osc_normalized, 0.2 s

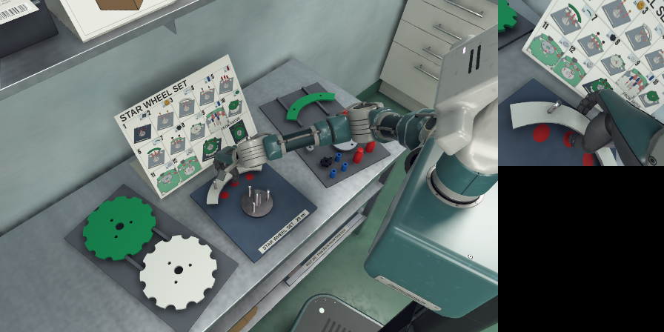R 579 -149 803, -1 -1 -100, 97 -26 -1, 47, tips 15 16 124, 23 78 125, 7 78 125, -10 41 59, -22 39 53. Base. Camera 147 420 1812, 31 -51 -80, -85 -53 1

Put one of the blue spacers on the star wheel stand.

[-0.003, -0.003, 0.006, 0.000, 0.000, 0.000, 0.15, -0.002, 0.039, 0.000, 0.004, -0.020, 0.000, 0.000, -0.026, 0.000, 0.001, -0.002, 0.023, 0.008, -0.006, 0.028, 0.000, 0.000, 0.000]
